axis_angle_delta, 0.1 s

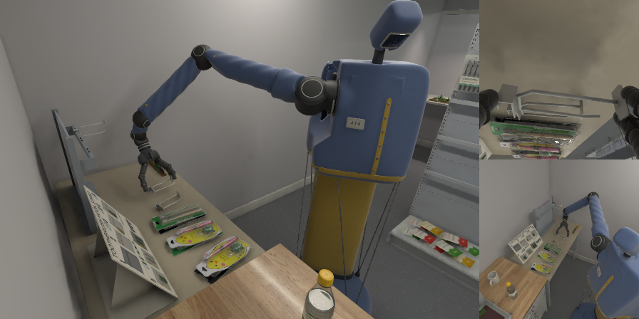R 219 -936 893, 24 50 -83, -88 48 3, 136, tips 0 -80 178, 15 80 179, -15 77 179. Base. Camera 1246 -245 1582, -87 -23 -43, -26 96 2

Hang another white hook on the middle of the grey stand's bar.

position: -0.6 -1.3 4.9; rotation: -0.75 0.66 0.00 3.0; gripper: 12.1; thumb: 0.0 2.9 0.3; index: 0.0 -2.4 0.3; middle: 0.0 -2.0 0.2
base: 0.0 0.0 0.0
